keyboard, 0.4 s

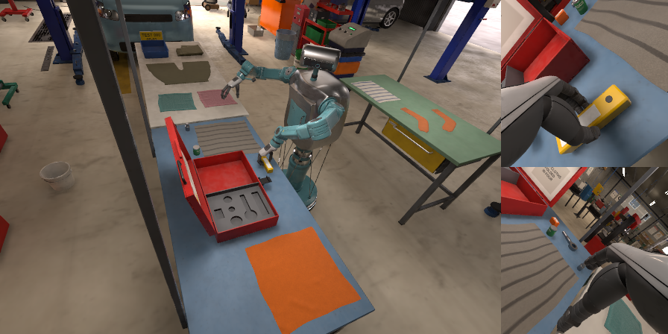R -59 812 1541, -14 98 -10, -80 -18 -58, 96, tips 15 -12 123, 21 106 124, 4 106 125. L 186 999 1119, 18 98 6, 93 -19 33, 32, tips 16 -23 124, 21 -69 125, 4 -70 125. Base. Camera 1030, 6 68 73, 100 -9 0

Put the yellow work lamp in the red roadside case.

L> r2 x16 thumb 0 -4 -2 index 0 3 -1 middle 0 3 -1
